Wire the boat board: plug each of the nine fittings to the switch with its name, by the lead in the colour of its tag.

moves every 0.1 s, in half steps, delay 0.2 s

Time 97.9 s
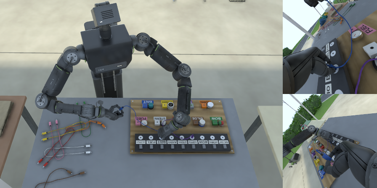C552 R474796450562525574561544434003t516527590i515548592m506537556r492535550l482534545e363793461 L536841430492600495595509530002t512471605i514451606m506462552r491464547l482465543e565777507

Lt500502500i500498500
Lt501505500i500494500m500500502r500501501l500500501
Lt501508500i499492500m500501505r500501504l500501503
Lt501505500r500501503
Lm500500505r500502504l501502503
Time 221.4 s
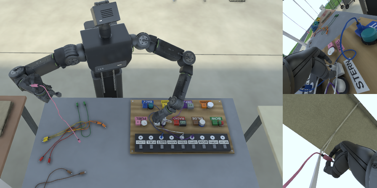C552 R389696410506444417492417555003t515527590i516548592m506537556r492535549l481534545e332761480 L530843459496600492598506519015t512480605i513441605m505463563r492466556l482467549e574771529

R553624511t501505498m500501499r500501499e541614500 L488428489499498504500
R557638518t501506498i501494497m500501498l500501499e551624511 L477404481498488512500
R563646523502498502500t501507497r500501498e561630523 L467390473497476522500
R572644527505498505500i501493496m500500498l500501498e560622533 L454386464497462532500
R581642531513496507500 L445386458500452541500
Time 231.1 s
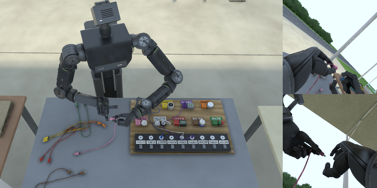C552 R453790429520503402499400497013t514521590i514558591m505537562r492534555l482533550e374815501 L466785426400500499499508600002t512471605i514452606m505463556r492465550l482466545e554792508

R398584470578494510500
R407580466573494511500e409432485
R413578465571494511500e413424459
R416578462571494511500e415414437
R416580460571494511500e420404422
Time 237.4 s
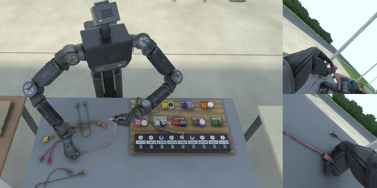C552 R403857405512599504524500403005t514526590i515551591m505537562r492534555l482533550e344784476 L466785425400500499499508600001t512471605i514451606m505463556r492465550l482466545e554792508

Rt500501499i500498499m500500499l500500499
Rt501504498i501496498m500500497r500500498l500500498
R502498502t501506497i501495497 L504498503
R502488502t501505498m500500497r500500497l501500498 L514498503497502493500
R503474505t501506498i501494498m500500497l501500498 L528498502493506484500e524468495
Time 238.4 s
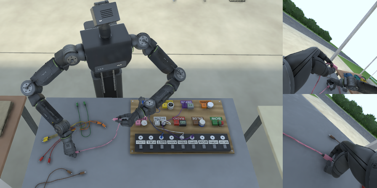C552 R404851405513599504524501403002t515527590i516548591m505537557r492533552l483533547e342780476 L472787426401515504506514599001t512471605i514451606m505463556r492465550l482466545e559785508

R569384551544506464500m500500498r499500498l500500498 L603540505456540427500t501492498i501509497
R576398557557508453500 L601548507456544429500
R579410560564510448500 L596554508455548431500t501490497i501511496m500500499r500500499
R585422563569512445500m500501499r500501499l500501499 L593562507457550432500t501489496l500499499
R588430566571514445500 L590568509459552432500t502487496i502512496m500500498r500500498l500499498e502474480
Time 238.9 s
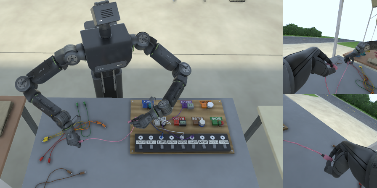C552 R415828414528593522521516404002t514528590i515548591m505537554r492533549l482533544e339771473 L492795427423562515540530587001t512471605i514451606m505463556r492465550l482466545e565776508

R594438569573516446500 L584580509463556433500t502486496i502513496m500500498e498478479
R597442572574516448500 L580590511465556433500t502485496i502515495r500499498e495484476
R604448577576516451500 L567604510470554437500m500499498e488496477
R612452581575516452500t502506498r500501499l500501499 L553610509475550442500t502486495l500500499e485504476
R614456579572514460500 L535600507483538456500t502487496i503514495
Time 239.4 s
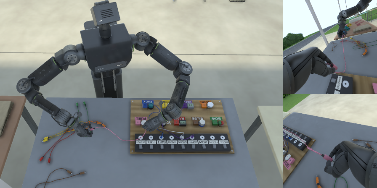C552 R433814428560559554524551417002t514528590i515548591m505538553r492534548l482534543e342774470 L510811428464592514579522557001t512470605i513451606m505463554r492465548l482465543e566772505

R611460574566510467500e554562487 L521582506488524469500t502491497i502510496
R596468561554506477500e552552484 L511554504494514482500t501493498i501508497m500501501r499500501l500500501
R574476546540502484500r499501500 L505532505m500501502r500501501
R549484529 L502516502m500501503r500501502l501501502
R529490516511500494500
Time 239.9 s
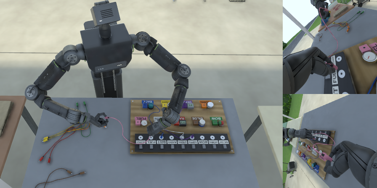C552 R455805442574514565534577445003t515528590i515548591m505538553r492535547l482535542e350786468 L519829429495600507594502535002t512471605i514452606m505462553r492464547l482465543e563773502

R514494509505500497500
hold
hold
R500498502
hold
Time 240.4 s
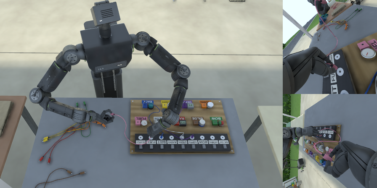C552 R462802446575503566537580454003t515528590i515548591m505538553r491536547l482535542e354789467 L519832429497600507594501533001t512471605i513451606m505463556r492465549l482466545e562774502

hold
hold
hold
R498500502
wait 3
L502506500
L504516501502500500500
L504524501
L502528500
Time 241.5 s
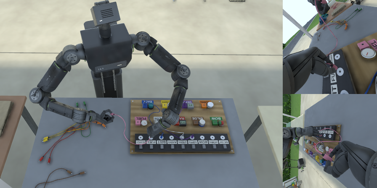C552 R461802446575503566537580454003t515528590i515548591m505538553r491536547l482535542e354789467 L519832429497600507594501533001t512471605i513451606m505463556r492465549l482466545e562774501

L500526500
L502524500
L500518502500500498500
L500516502
L500514502
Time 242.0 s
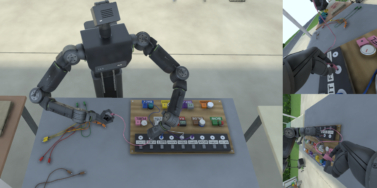C552 R461802446575503566537580454003t515528590i515548591m505538553r491536547l482535542e354789467 L520837429496600508594501533001t512471605i513451606m505463556r492465549l482466545e561776501

L500514502
hold
Lt502491497i502509497
Lt502490497i502510497
Lt502489496i502511496m500500499r500500499
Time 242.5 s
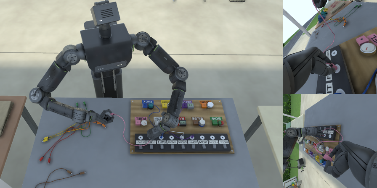C552 R461802446575503566537580454003t515528590i515548591m505538553r491536547l482535542e354789467 L520840429497600508594500533001t512471605i513452606m505463556r492465549l482466545e560778500

Lt502488496i502513496m500499498l500499499
Lt502487496i502514495r500499498
L501504504t502486496i502515495
L501508504m500500499l500499499
L501512504
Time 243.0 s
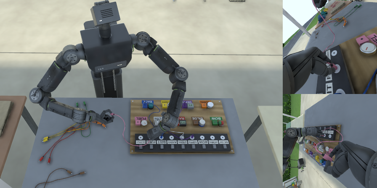C552 R461802446575503566537580454003t515528590i515548591m505538553r491536547l482535542e354789467 L520840429497600508594500533001t512471605i514452606m505462554r492464548l482465544e559778500

L502516502t502486495
L502516502
L502514502
hold
hold
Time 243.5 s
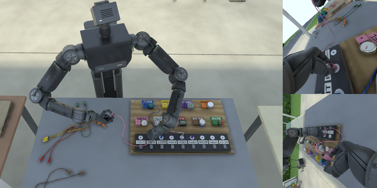C552 R461802446575503566537580454003t515528590i515548591m505538553r491536547l482535542e354789467 L520841429497600508594500533001t511470605i513452606m505462553r492464547l482465543e559778500

hold
L501512504t503485495i503516494
Rt500506497 L501514504
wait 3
L501502506
L501494506
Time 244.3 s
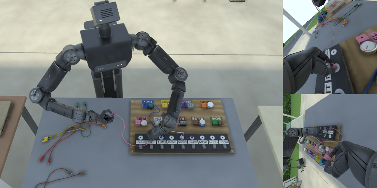C552 R461802446575503566537580454003t515528590i515548591m505538553r491536547l482535542e354789467 L520841428497600508594500534000t512470604i516452606m505462553r492464547l482465543e559779500

L501492506
hold
hold
hold
hold
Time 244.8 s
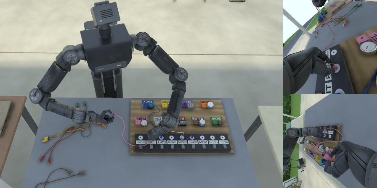C552 R461802446575503566537580454003t515528590i515548591m505538553r491536547l482535542e354789467 L520841429497600508594500534000t511470604i516452606m505462553r492464547l482465543e559778500

hold
Lt501493498i500508497
Lt500501500i500501500
Li500499500
Lt500502500i500499500
R500500502 L502498502t500502500i500499500
Lt500503500i500498500
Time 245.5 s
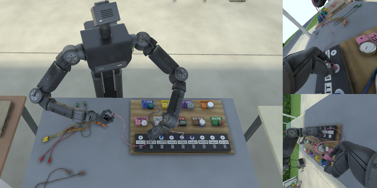C552 R461802446575503566537580454003t515528590i515548591m505538553r491536547l482535542e354789467 L520841429497600508594500533003t511472605i516450607m505462553r492464547l482465543e559778500

Lt501507500i499491499m500501503r500500501l500502502
Lt501507500i498489498m500501506r500503503l500501502
Li497493499m500502506r500502505l500502505
Li498498499m500500505r500501503l500501503
Lt501501500m500500504r500500502
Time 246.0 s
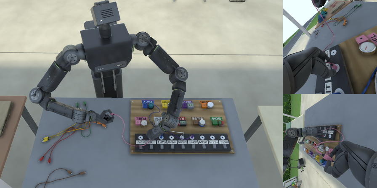C552 R461802446575503566537580454003t515528590i515548591m505538553r491536547l482535542e354789467 L520841429497600508594500533012t512478605i515443606m505463556r492465549l482466544e559778500

Li500502500r500500502l500500501
L500492502l500500501
L500482502
L495460503r500500502l501500501
L489434504l501500501
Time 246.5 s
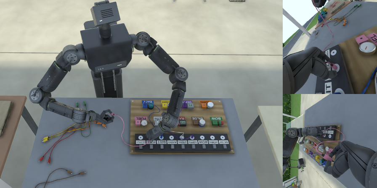C552 R461802446575503566537580454003t515528590i515548591m505538553r491536547l482535542e354789467 L520840429497600508594500533015t513480605i513441606m506464562r492466553l482467548e559778500

L475406503505494503500e517462495
L458382504517486508500l500500501e513454484
L440372506530478512500e504452472
L421370506541470517500
L404378508548466522500
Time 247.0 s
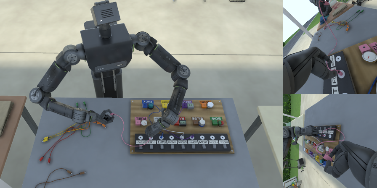C552 R461802446575503566537580454003t515528590i515548591m505538553r491536547l482535542e354789467 L518830429496600509594500535015t513480605i513441606m505464562r492466555l482467549e562773500

L392388510552466527500
L383402514554466534500
L374414518553466542500
L370432524549466547500e477520483
L373450531542466552500
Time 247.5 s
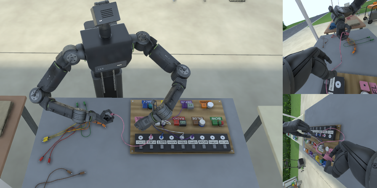C552 R461802446575503566537580454003t515528590i515548591m505538553r491536547l482535542e354789467 L498804431476590537583500555015t513480605i513441606m505464562r492466555l482467550e560767493

L389470532535470548500
L412488531524476540500
L439500526515482528500
L463506519
L481506512
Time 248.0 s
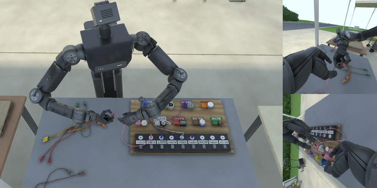C552 R461802446575503566537580454003t515528590i515548591m505538553r491536547l482535542e354789467 L475794435445567550570505571015t513480605i513441606m505464562r492466555l482467550e556773492

hold
hold
L499500504
hold
hold
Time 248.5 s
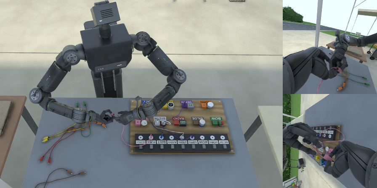C552 R461802446575503566537580454003t515528590i515548591m505538553r491536547l482535542e354789467 L468794438436559549565508575015t513480605i513441606m505464562r492466555l482467550e556776493

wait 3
L501498504
hold
hold
L502500502
hold
hold
L495502505502502500500
L490506508
L485512513
L480516516502502500500
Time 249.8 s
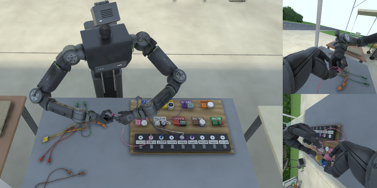C552 R461802446575503566537580454003t515528590i515548591m505538553r491536547l482535542e354789467 L468795438436559549565508575015t513480605i513441606m505464562r492466555l482467550e556776494

L480518518
L480518518
Ri501493496 L482516517
L485514515
L489510512
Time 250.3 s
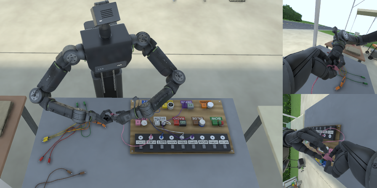C552 R461802446575503566537580454003t515528590i515548591m505538553r491536547l482535542e354789467 L464798441436558551566507575015t513480605i513441606m505464562r492466555l482467550e554778494

L492506509
hold
hold
hold
hold
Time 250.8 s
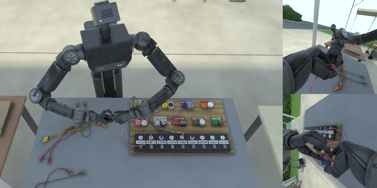C552 R461802446575503566537580454003t515528590i515548591m505538553r491536547l482535542e354789467 L462800442436558551566507575015t513480605i513441606m505464562r492466555l482467550e554779494

L499498504t500494500i500506500
hold
Li500506500
L500498502t500495500i501507500
Lt500495500i501506500
Lt500495500i501507500
Lt500498499i500504499
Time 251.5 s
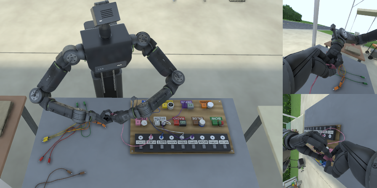C552 R461802446575503566537580454003t515528590i515548591m505538553r491536547l482535542e354789467 L462800442436558551566507575006t513474605i513448606m506464562r492466555l482467550e554779494

Lt500492498i501510497
Lt501487496i502515495m500500497r500500498l500500498
Lt501484495i503516494
Lr500500497l501500498
Lm500500497l501499498
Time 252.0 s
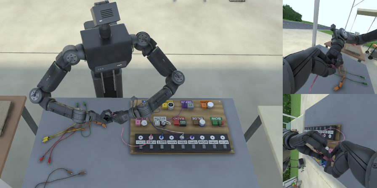C552 R461802446575503566537580454003t514528590i515548591m505538553r491536547l482535542e354789467 L462799442436558551566507575002t513472605i513451606m505464562r492466555l482467549e554779494

Lr500500498
Lm500500497r500500498l500500498
hold
Lm500500497r500500498l500500498
hold
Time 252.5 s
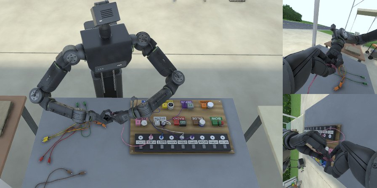C552 R461802446575503566537580454003t514527590i515547591m505538553r491536547l482535542e354789467 L462799442436558551566507575001t512472605i515452606m506463556r492466551l482466546e554779494

Lm500500498r500500498l500499498
hold
Rt501505498i501495498
Rt500502499i500498499 Lm500499499r499499499l500499499
Rt500499500i500501500
Rt500499500
Rt500498500i500502500
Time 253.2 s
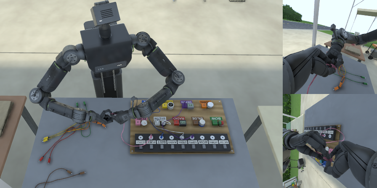C552 R461802446575503566537580454004t514526590i515548591m505538553r491536547l482535542e354789467 L462799442436558551566507575002t512472605i515452606m506463554r492466548l482465543e554779494

Rt500498500i500502500 Lr500499499
Rt500494501i499507500m500500501r500499501l500500501
Rt500496500i499507500m500499505r501498503l501498502
Rt500498499m500500505r500499505l500499503
Rt500501499m500500505l501499505
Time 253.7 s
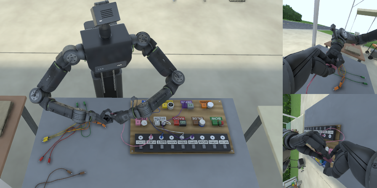C552 R461802446575503566537580454011t514522591i515553591m505538553r491535547l481535543e354789467 L462799442436558551566507575002t511472605i515452606m506462553r491465547l482465543e554779494

R500498502m500500505r500500502l500499504
R495498497r500500502 L504496501
R486498491m500499503l500499502 L509490496
R467502483r500500502 L523480488
R445506478498500500500m500500501r500500502 L542472484494502499500
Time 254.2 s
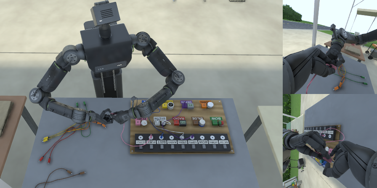C552 R461802446575503566537580454012t514522590i514557591m505537561r491534552l482533548e354789467 L462799442436558551566507575002t511471605i515452606m506462553r491465547l482465543e554779494

R413518476490500498500l501500501 L571474494477510493500e530472514
R384526478482498496500r500500502 L593482513458520485500
R363536479472496496500 L605502536446528474500
R354538484466494497500 L603522552440532465500
R350542485462492498500 L595548563438534456500
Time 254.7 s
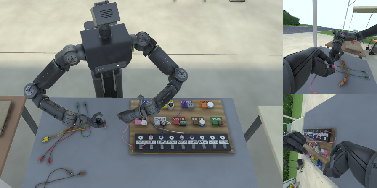C552 R446805440575506566538577449012t514522590i514557591m505536562r492534555l482532550e347784471 L474796441442567546571514569002t511471605i515452606m506462553r491465547l482465543e558775496

R348544486459490502500 L586570569438534452500
R347546488458486504500 L575592569442530447500
R347546488456484507500 L564610567446526446500
R349546491455484511500 L548622555453520451500e521500556
R351548491452484514500 L533624546462516459500
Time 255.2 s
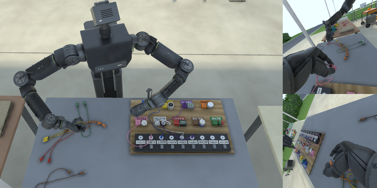C552 R416815437571523566542562434012t514522590i514557591m505537562r492534556l482532550e334771482 L492809452475594521588513547002t511471605i515452606m506462553r491465547l482465543e568771510

R350550493449484518500 L518606530474510470500
R352552493448484522500 L508584520483506482500
R352552495446484525500 L501556513
R351556497442484531500 L498534508495502495500
R353560498437486536500e499528565 L499518506
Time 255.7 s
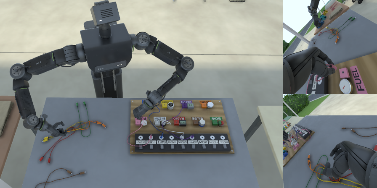C552 R387825434561551561545541421012t514522590i514557591m505537562r492534556l482532550e330763489 L498830459499600502593501537002t511471605i515452606m506462553r491465547l482465543e570773518

R359562499433488539500e502532568
R371564502433490539500
R389564503435492539500
R417558505446494534500
R446550505457498528500
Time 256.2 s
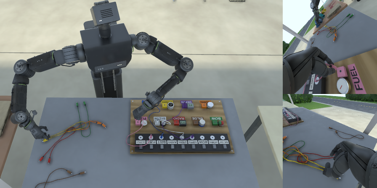C552 R359838431542584535546514412012t514522590i514557591m505537562r492534556l482532550e330769502 L498834459500600500593500537002t511471605i515452606m506462553r491465547l482465543e570775519

R471536504474498517500
R487522503486500509500
hold
hold
hold
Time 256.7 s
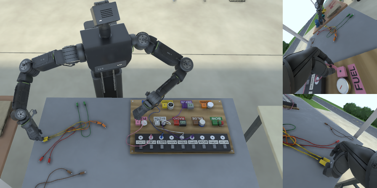C552 R350847431529595515546500411012t514522590i514557591m505537562r492534556l482532550e332776511 L498834459500600500593500537002t511471605i515452606m506462553r491465547l482465543e570775519

R502500502
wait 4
R502498502
hold
hold
R502498502 L502506502502500500500
L504516501504500501500
L504524501506500501500
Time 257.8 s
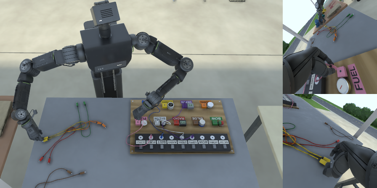C552 R350847431528595515546500411012t514522590i514557591m505537562r492534556l482532550e333777511 L498834459500600500593500537002t511471605i515452606m506462553r491465547l482465543e570775519

R502498502 L504528501
L502528502
L502526502
L502520502
L502518502
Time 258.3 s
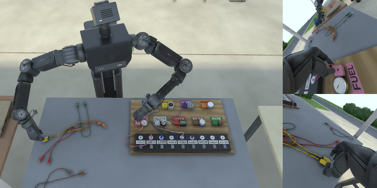C552 R350847431528595515546500411012t514522590i514557591m505537562r492534556l482532550e333777511 L498838459500600503593499537002t511471605i515452606m506462553r491465547l482465543e569777518

L502514502
L502514502
hold
hold
hold
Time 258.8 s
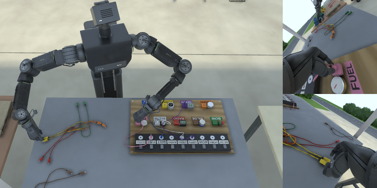C552 R350847431528595515546500411012t514522590i514557591m505537562r492534556l482532550e333777511 L499842459500600503593499537002t511471605i515452606m506462553r491465547l482465543e568778518

hold
L502508502
L502512502
L502514502
L502516502
hold
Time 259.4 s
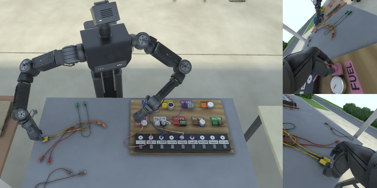C552 R350847431528595515546500411012t514522590i514557591m505537562r492534556l482532550e333777511 L498843459500600503593499537001t510471605i515452606m506462553r491465547l482465543e568779518

hold
hold
L502510502
L502512502t504484495i501516494r500499500
L502514502
hold
hold
L501512504
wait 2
L501502504
L501494504
L501492504t503485495
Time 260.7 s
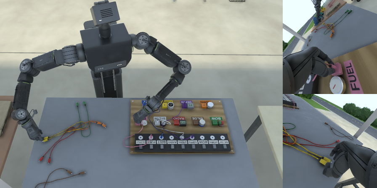C552 R350847431528595515546500411012t514522590i514557591m505537562r492534556l482532550e333777511 L498844459500600503593499537001t511472605i517453606m506462553r492464547l482465543e567779518

hold
hold
hold
hold
hold
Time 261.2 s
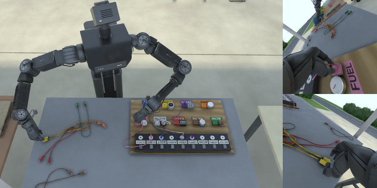C552 R350847431528595515546500411012t514522590i514557591m505537562r492534556l482532550e333777511 L498843459500600503593499537002t511472605i517452606m506462553r492464547l482465543e568779518

Lt503486495i499515494
Lt503491497i499510496m500500502r500500501l500500501
Lt502501499i498499498m500501506r500502505l501501502
Lt502507500i499490499m500501508l501502506
Lt502508500i498489499m500500504r500502506l500501504
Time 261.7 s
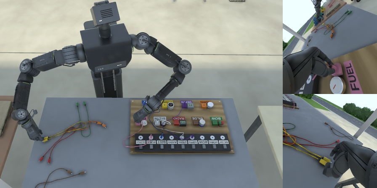C552 R350847431528595515546500411012t514522590i514557591m505537562r492534556l482532550e333777511 L498843459500600503593499537002t510472605i513452606m506462553r492464547l482465543e568779518

Lt502508500i499489500m500500502l500501502
Lt501503500i500495500m500500502r500500503l500500501
Li500499500r500500502l500500501
L502498502i500501500
L502484502l500500501
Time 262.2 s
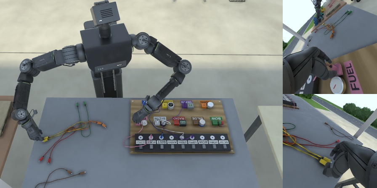C552 R350847431528595515546500411012t514522590i514557591m505537562r492534556l482532550e333777511 L498843459500600503593499537016t513481604i513440605m506463560r492466554l482467547e568779518

L502464500l500500501
L504424501502498500500
L508388500503494505500
L519360496507486516500l501501501
L532350494513478525500e533436527
